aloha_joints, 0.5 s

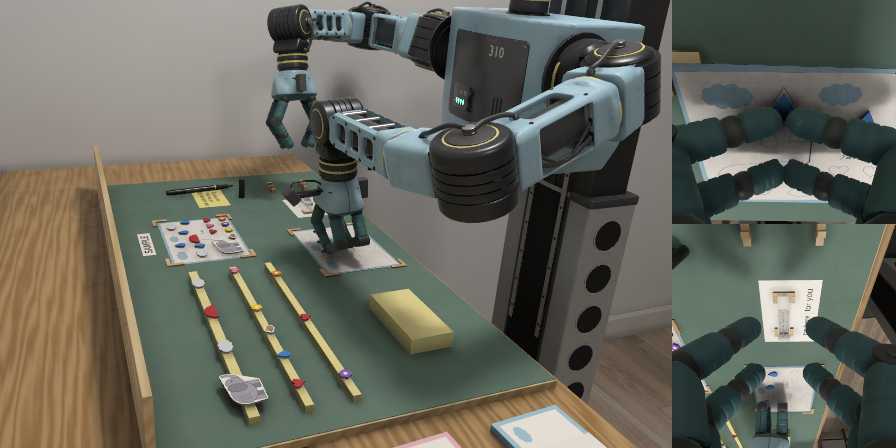R joints 104 92 -100 133 -76 84 40, 337 -278 132, -1 26 -97, -100 0 0, 28, tips 19 -22 131, 19 22 131, -19 22 131, -19 -22 131. L joints 73 20 -89 107 -103 90 -2, 355 -1 16, -7 0 -100, 2 -100 0, 2, tips 19 9 109, 19 -9 110, -19 -7 108, -19 7 108. Torso joints 636. Base. Camera 737 875 451, -36 -85 -37, -93 37 5
[1.275, 0.348, -1.562, 1.869, -1.796, 1.563, -0.029, 0.02, 0.019, 0.009, 0.109, 0.019, -0.009, 0.110, -0.019, -0.007, 0.108, -0.019, 0.007, 0.108, 1.821, 1.608, -1.737, 2.320, -1.321, 1.470, 0.706, 0.25, 0.019, -0.022, 0.131, 0.019, 0.022, 0.131, -0.019, 0.022, 0.131, -0.019, -0.022, 0.131, 0.636, 0.000, 0.000, 0.000]

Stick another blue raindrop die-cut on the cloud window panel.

[1.265, 0.347, -1.572, 1.855, -1.809, 1.550, -0.039, 0.00, 0.019, 0.006, 0.108, 0.019, -0.005, 0.107, -0.019, -0.005, 0.106, -0.019, 0.005, 0.106, 1.821, 1.607, -1.738, 2.319, -1.321, 1.469, 0.706, 0.25, 0.019, -0.023, 0.132, 0.019, 0.022, 0.131, -0.019, 0.022, 0.131, -0.019, -0.022, 0.131, 0.636, 0.000, 0.000, 0.000]
